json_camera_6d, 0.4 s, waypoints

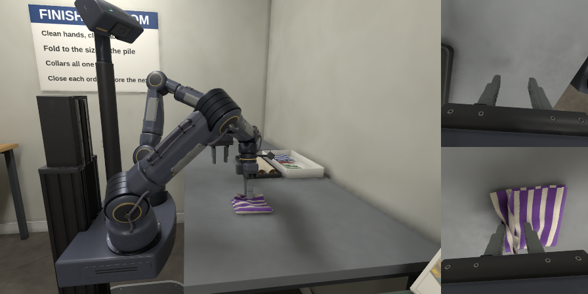R 105 178 886, 1 100 4, 15 4 -99, 31. L -3 61 1079, -1 98 22, -92 8 -39, 46. Base. Camera 401, 1 -97 -22
{"right": {"position": [0.105, 0.178, 0.886], "rotation": [0.989, -0.018, 0.147, 0.148, 0.039, -0.988], "gripper": 0.031}, "left": {"position": [-0.003, 0.061, 1.079], "rotation": [0.395, 0.208, -0.895, -0.918, 0.077, -0.388], "gripper": 0.046}, "base": [0.000, 0.000, 0.000]}

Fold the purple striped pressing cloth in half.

{"right": {"position": [0.104, 0.175, 0.894], "rotation": [0.989, -0.017, 0.147, 0.148, 0.147, -0.978], "gripper": 0.048}, "left": {"position": [-0.003, 0.061, 1.079], "rotation": [0.395, 0.209, -0.894, -0.918, 0.077, -0.388], "gripper": 0.046}, "base": [0.000, 0.000, 0.000]}
